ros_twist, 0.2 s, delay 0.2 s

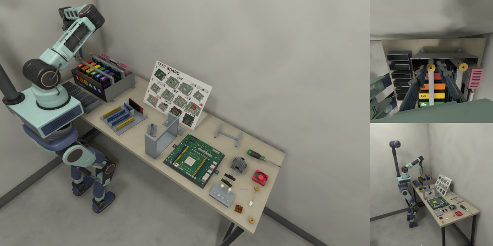R 433 366 189, 0 0 -100, 97 24 0, 36. Base. Camera -302 -895 1009, 61 31 -73, 55 -83 11

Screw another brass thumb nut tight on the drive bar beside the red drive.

twist: {linear: {x: 0.000, y: -0.002, z: 0.000}, angular: {x: 0.04, y: -0.01, z: 2.20}}
gripper: {position: 0.036}
cmd_vel: {linear: {x: 0.000, y: 0.000}, angular: {z: 0.00}}
